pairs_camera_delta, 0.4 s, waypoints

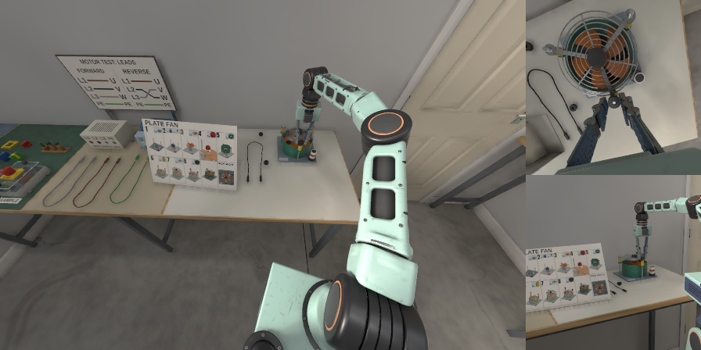R 186 -171 843, 0 63 78, 99 9 -7, 27. Base. Camera 709, 0 -62 -79

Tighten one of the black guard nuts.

position x=+0 y=+0 z=+0 rotation rx=-0.1 ry=+32.0 rz=+40.0 grip=-12 | base forward=+0 left=+0 turn_left=+0.0
